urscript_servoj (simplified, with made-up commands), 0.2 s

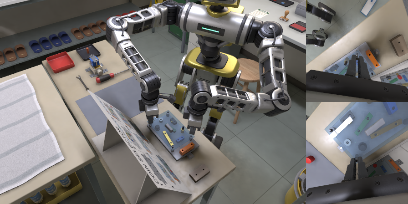R joints 95 25 -108 88 -85 75 -66, 474 -97 51, 0 -1 -100, 79 62 -1, 8. L joints 66 23 -64 93 -112 106 166, 459 86 74, 0 0 -100, 97 25 0, 7. Torso joints 366. Base. Camera 1008 202 803, -61 -33 -73, -47 88 0
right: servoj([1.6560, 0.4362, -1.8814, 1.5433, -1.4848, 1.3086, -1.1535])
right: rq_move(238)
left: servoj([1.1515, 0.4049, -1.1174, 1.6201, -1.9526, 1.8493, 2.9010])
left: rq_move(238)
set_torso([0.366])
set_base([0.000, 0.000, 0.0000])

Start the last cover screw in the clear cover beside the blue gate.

right: servoj([1.6554, 0.4352, -1.8810, 1.5413, -1.4858, 1.3064, -1.1543])
right: rq_move(255)
left: servoj([1.1496, 0.4050, -1.1183, 1.6180, -1.9545, 1.8460, 2.8978])
left: rq_move(255)
